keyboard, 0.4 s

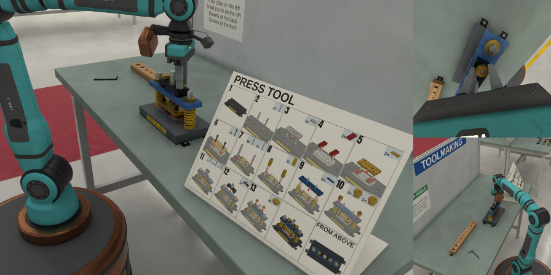R -63 393 1056, 0 100 0, -27 0 -96, 27. Base. Camera 1418, 1 48 88, 100 -3 0

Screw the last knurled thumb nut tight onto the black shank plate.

> s1 e40 x12
